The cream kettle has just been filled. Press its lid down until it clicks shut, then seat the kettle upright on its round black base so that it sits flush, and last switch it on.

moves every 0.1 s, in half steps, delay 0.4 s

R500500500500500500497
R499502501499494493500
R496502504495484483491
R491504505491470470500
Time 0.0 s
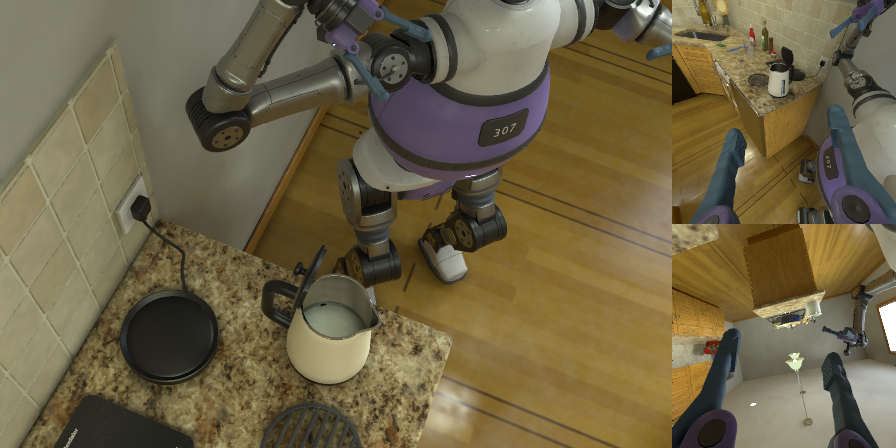C560 R540726447581547466555458572100e463773453 L650733452419540457444468576100e727780500

R486506508490460457492
R483508511486450447500
R480510514483442442493
R477510514482438443500
R476508512477434447493
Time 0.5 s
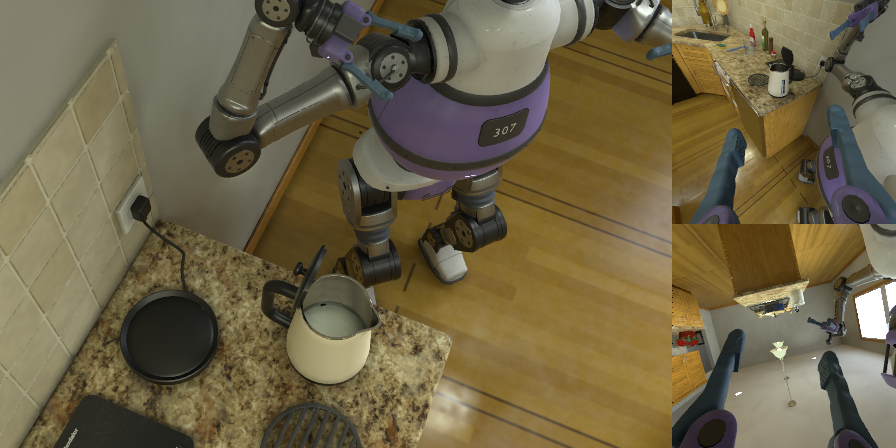C560 R538727449593531479534454582087e467783447 L650733452419540457444468576100e727780500

R474510513474430453500
R473512512471428458493
R472512508467426462500
R470512506463426467494e630480459
R469512505460428469500e625462461
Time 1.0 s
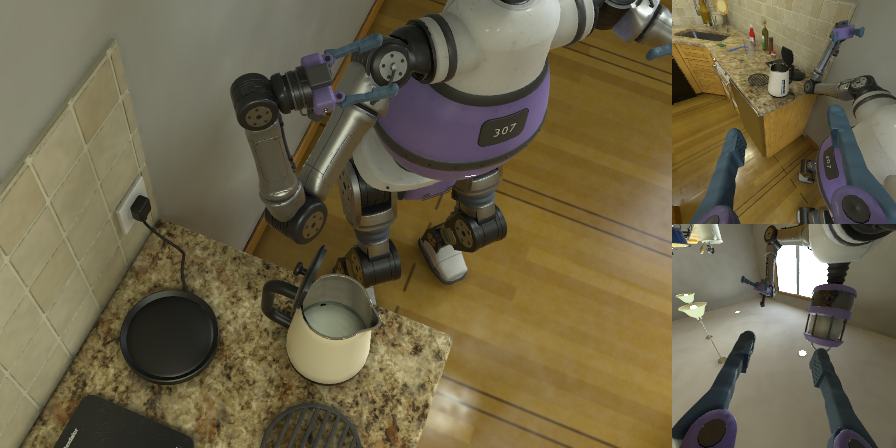C560 R532730452592480535460472587070e500816431 L649733452419540457444468576100e727780500

R467514501458428471493
R466518493457428472500
R464520488454428475492
R459524481453430476500
R458530471451432478490
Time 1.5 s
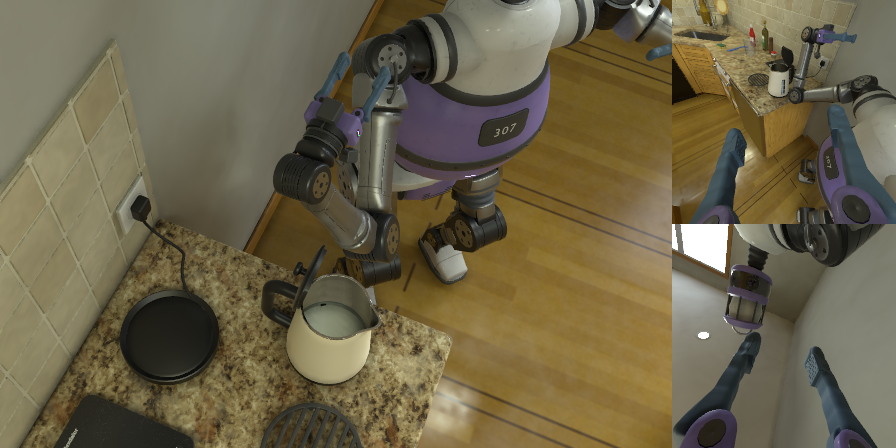C560 R523733454536480591410518540053e536815420 L650733452419540457444468576100e727780500

R454536458445434477500e575424501
R452540444440438477492e562420502
R451546431434446474500e552412503
R453550418431454469493e548396507
R457552408429462463500e539382512
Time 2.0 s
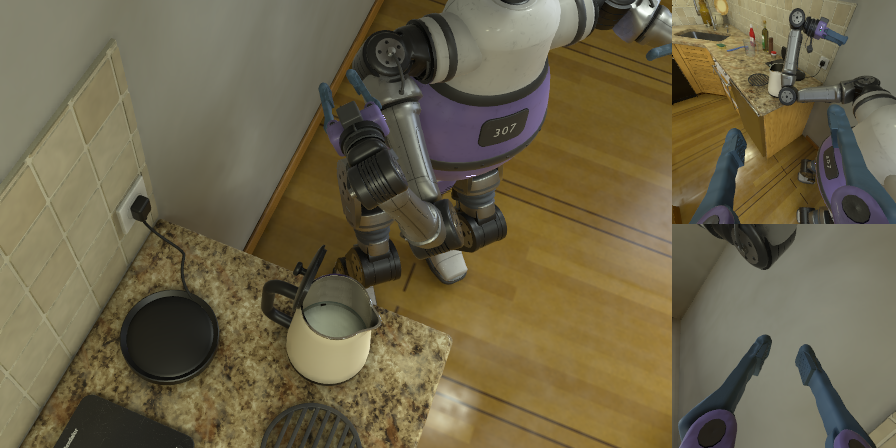C560 R511741447465530589420540455032e566794416 L650733452419540457444468576100e727780500

R462552401426468457494e528372518
R466552397428474453500e507372519
R469550397428478450496e492364527
R472550395429480449500e471372525
R473548396431480447494e447380523
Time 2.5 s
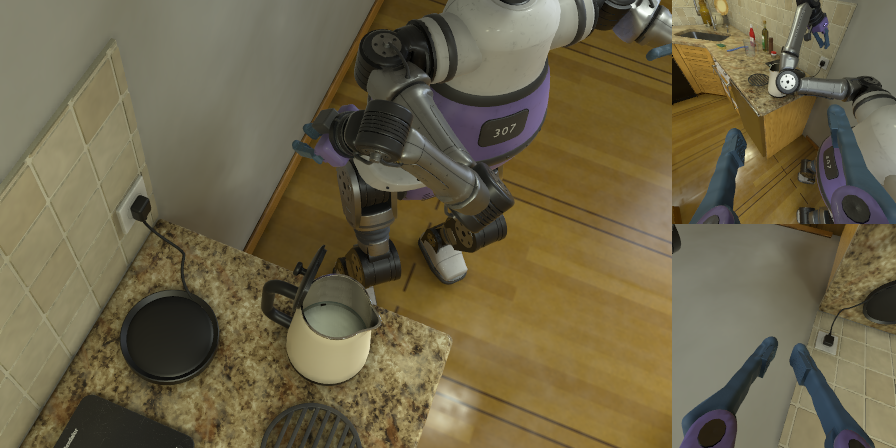C560 R499755423457585530458511410012e578764418 L650733452419540457444468576100e727780500

R474544403436482450500e427404514
R477538417445486456500
R482530437457490466500
R487522457469494477500e448470500
R492514477482496487500e464470509
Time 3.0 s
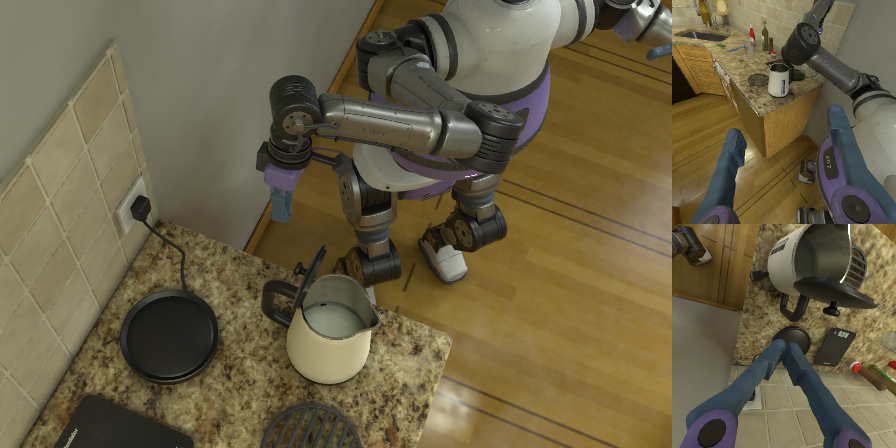C560 R492766397499595469471470409000e571736424 L650733452419540457444468576100e727780500

R495508491492498494500e480476511
R497506497497500497500e491488508
hold
hold
hold
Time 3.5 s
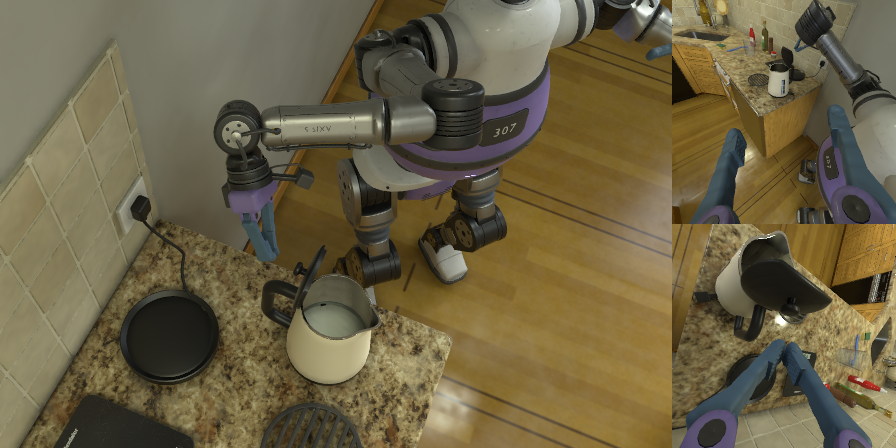C560 R488771384524578443469451419000e555724425 L649733452419540457444468576100e727780500

R503500500
R517502492
R534502484500502500500
R549502479
R559502475499502501500
R562502472
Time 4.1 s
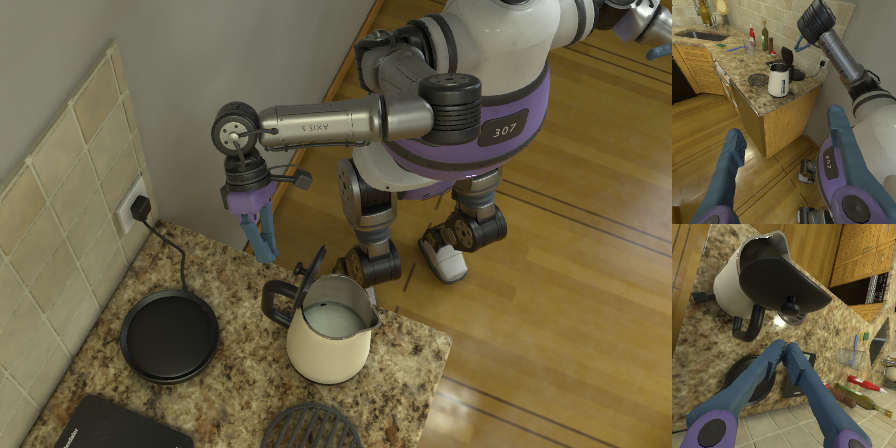C560 R488771384525578442468450419000e554722426 L650733452419540457444468576100e727780500

R560504473
R560510473
R560518476
R553524480
R544526483
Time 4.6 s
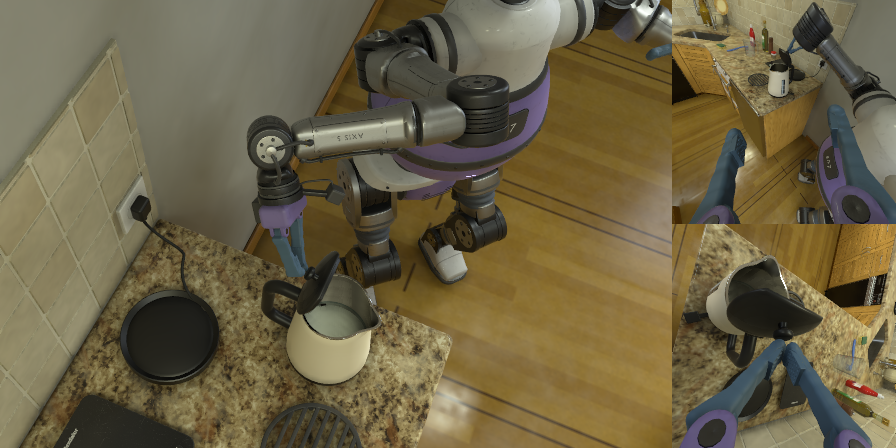C560 R503772377523578441467449420000e570726429 L650733452419540457444468576100e727780500

R534528487
R529526489
R519526493
R507526496
R501528499
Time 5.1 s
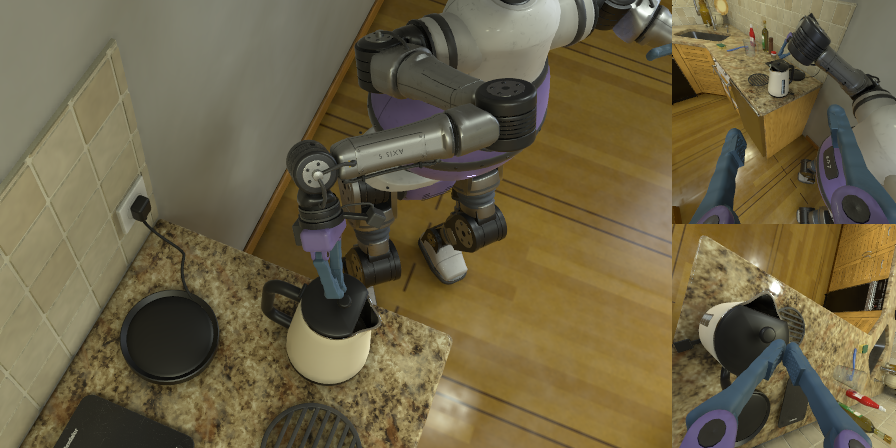C560 R517777371523578442467450420000e579731431 L650733452419540457444468576100e727780500

R500536497
R500534497
hold
hold
R490516501510500499510
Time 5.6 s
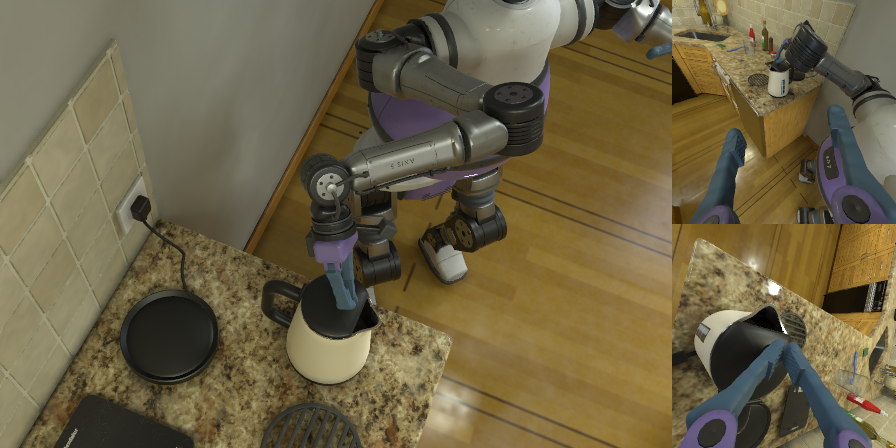C560 R521782370523577440468448421000e583735432 L650733453419540457444468576100e727780500

R479496509514502500517
R456476520520504503500
R438466534527506505535
R435476537531506506500
R438498537534508509519
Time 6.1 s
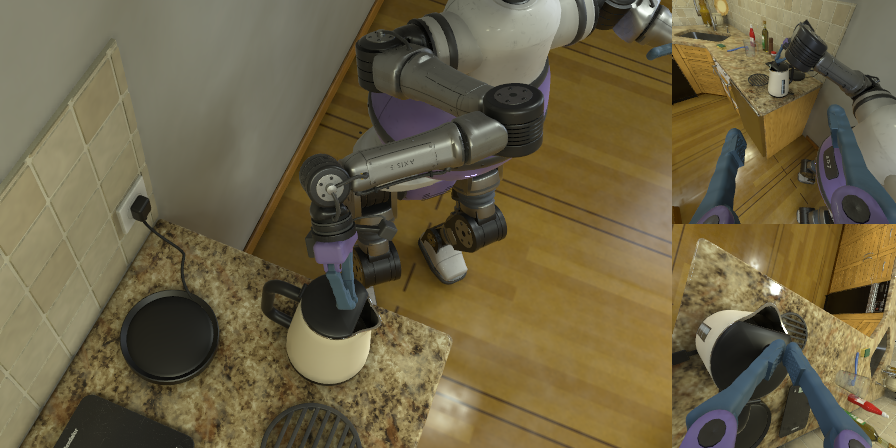C560 R520781370523579443468451419008e581734431 L650733452419540457444468576100e727780500

R441524534531506509500
R445540530527506508500
R461542520518504505500e478516480
R480534511511502503500
R491520505
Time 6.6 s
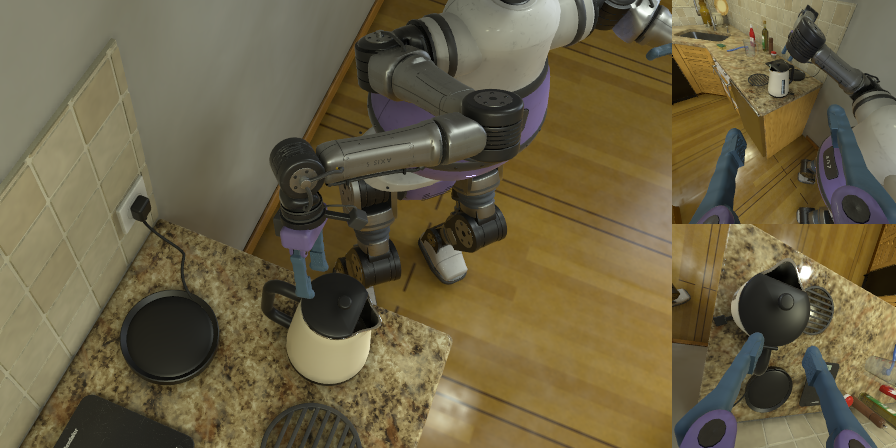C560 R505778379515592465465471411050e572732427 L650733452419540457444468576100e727780500

R497510503
R499504501500500500500
hold
hold
R503514497
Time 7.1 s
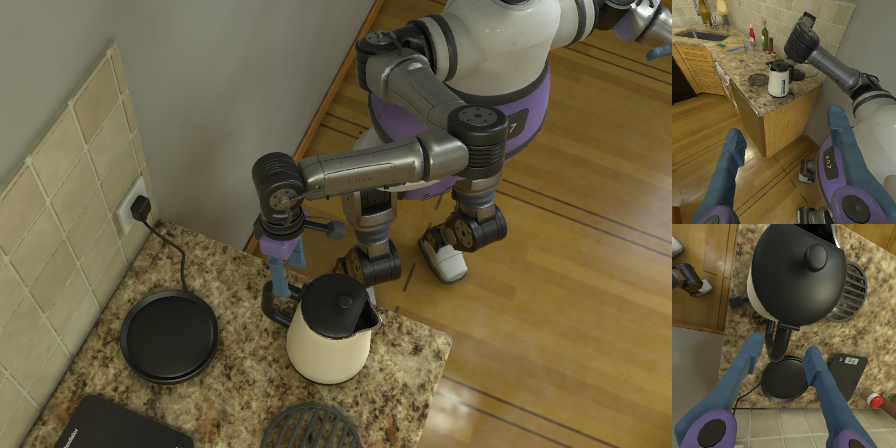C560 R497786383511597477464482409050e567736421 L650733452419540457444468576100e727780500

R504530493
R506542489500502500500
R507550487
R507550490
R507548490
R506540492501502499500
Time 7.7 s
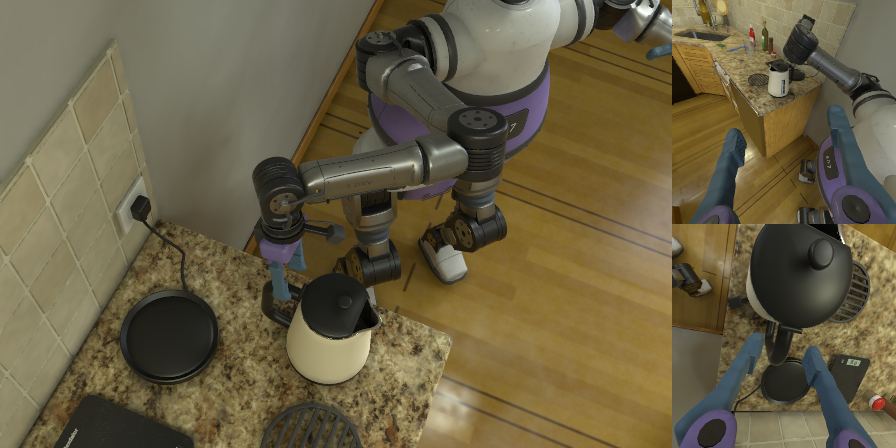C560 R497790383511597477464482409050e567738421 L650733452419540457444468576100e727780500

R503530494
R502516496
hold
hold
R500498500500500500460
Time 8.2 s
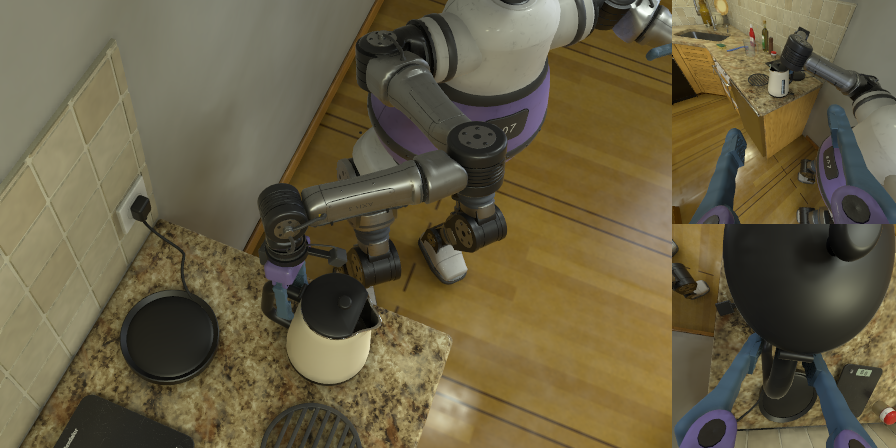C560 R499804379511597477462483409050e569745418 L650733452419540457444468576100e727780500

R500500500500500500460
R500500500500500500460
R500500500500500500460
R500500497500500500480
hold
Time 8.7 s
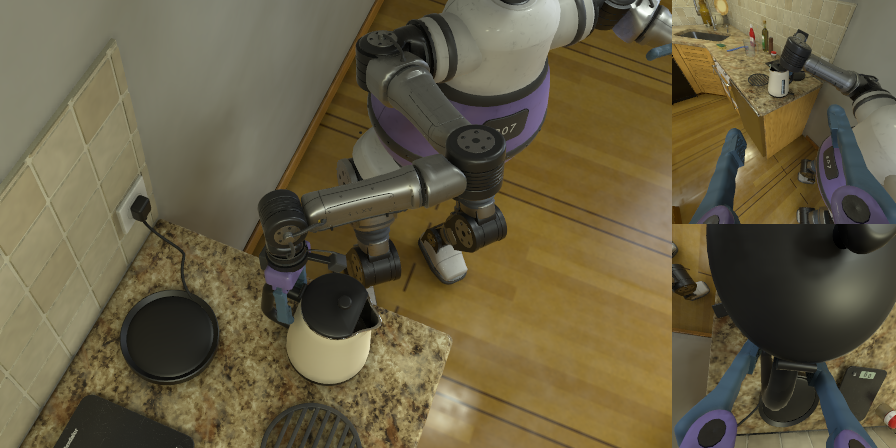C560 R500805379511597477462483409050e569746418 L650733452419540457444468576100e727780500

hold
hold
hold
hold
R504486499
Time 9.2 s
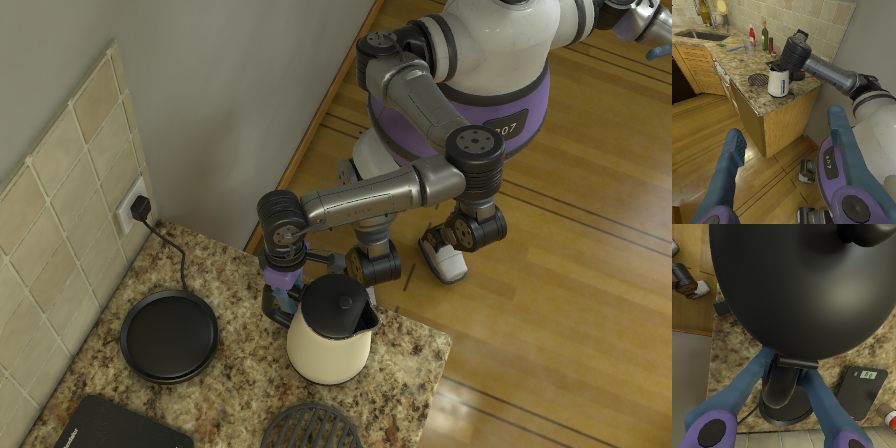C560 R499805379511597478462484409007e568746418 L649733452419540457444468576100e727780500

R504472499
R501456499497500497500
R501448501495500491500
R500444503493500490500
R500456503
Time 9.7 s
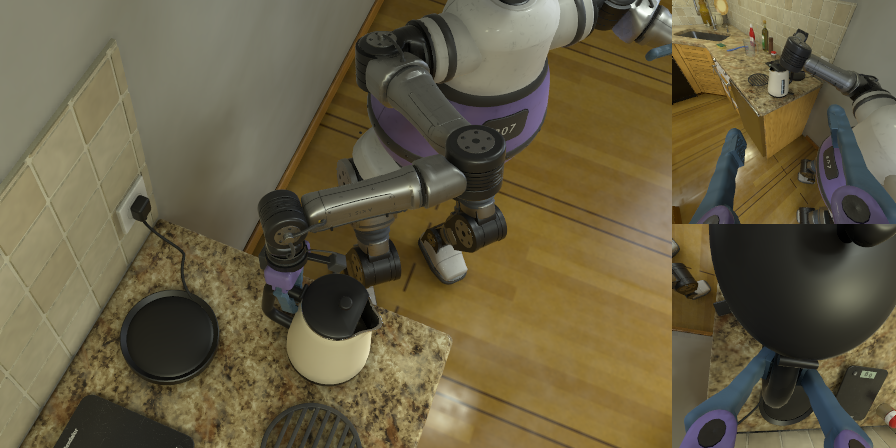C560 R499804379510597478462484409007e569746418 L649733452419540457444468576100e727780500

R501474501
R503486503497500494500
hold
hold
R501490501497500494500
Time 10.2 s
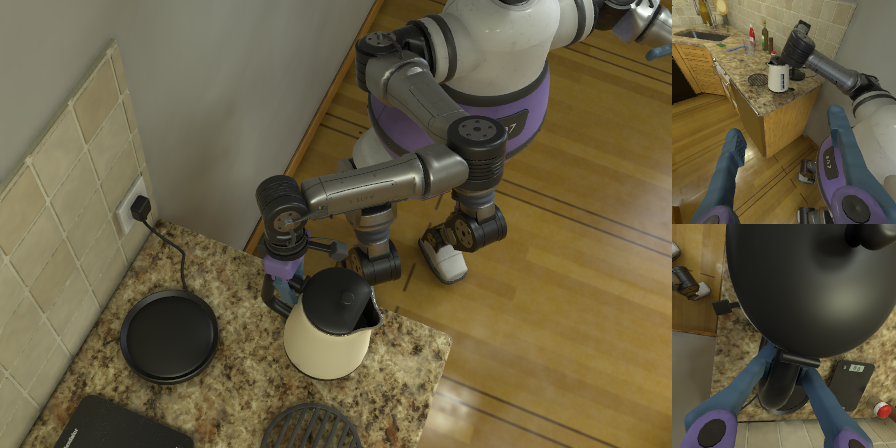C560 R499795379512597477462483409006e568741420 L649733452419540457444468576100e727780500

hold
R496490504496504493500
R481488509496512493500
R466486516497520494500
R451486521497528494500
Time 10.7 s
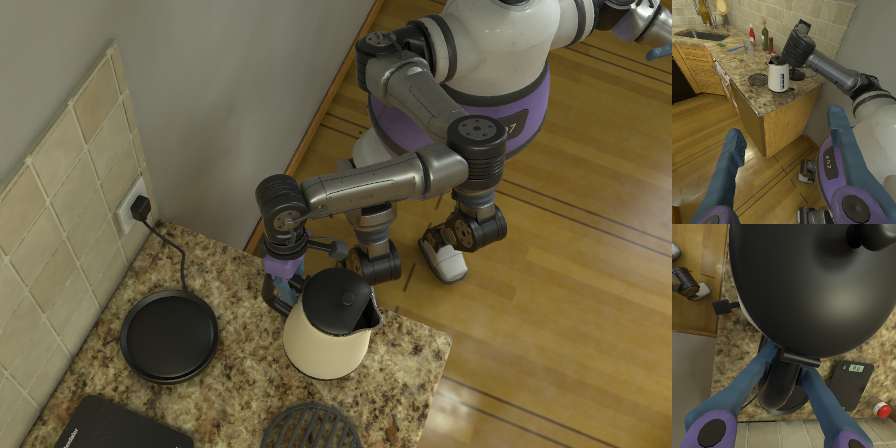C560 R499794379512596477462483409006e568741420 L649733452419540457444468576100e727780500

R443486524494532494500
R439484525494534494500
R440484524496536496500
R441484523496536496500
R443486521496536496500
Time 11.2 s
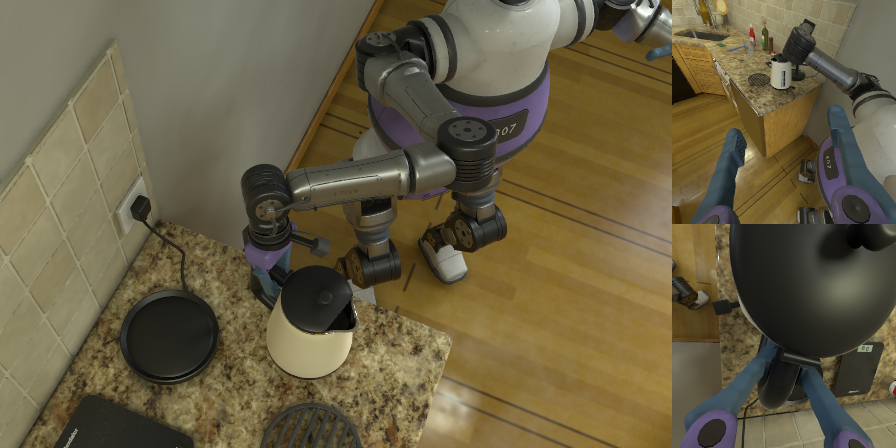C560 R491794382510596474446483418006e564740418 L649733452419540457444468576100e727780500

R443486518494536497500
R444488517496534498500
R446488516497534497500
R447490514497536497500
R447490514493536498500
